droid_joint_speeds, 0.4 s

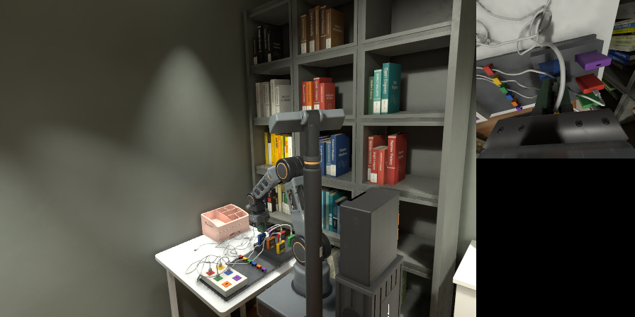R joints 13 13 117 -13 48 -5, 435 -119 135, 0 -17 -99, 0 -99 17, 10. Torso joints 400. Base. Camera -495 832 762, 74 -65 -18, -67 -74 -6

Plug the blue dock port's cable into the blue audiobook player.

[-0.02, 0.07, -0.06, -0.02, 0.00, 0.02, 0.99, 0.000, 0.000, 0.000, 0.000]
